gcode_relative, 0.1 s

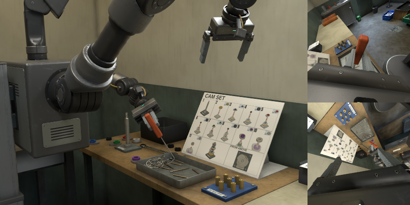R 445 -429 454, 21 53 -82, -93 37 0, 110. L 453 -67 188, -27 -86 -42, -73 47 -49, 21. Base. Camera -329 -1144 502, 58 80 -17, 80 -59 -3

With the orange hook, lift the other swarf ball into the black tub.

T2 G91 G1 X7.4 Y-5.3 Z4.3 A1.6 B3.0 C0.4 S0.0
